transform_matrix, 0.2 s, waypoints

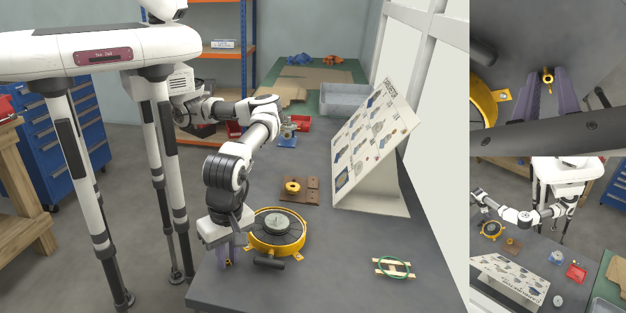R 107 -587 14, -1 0 -100, -100 -9 1, 19. Base. Camera -81 -1014 526, 39 78 -48, 89 -46 -3
matrix: 0.089 -0.996 -0.008 0.107 -0.996 -0.089 0.001 -0.587 -0.001 0.008 -1.000 0.014; gripper: 0.019
base: 0.000 0.000 0.000

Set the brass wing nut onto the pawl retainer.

gripper: 0.000
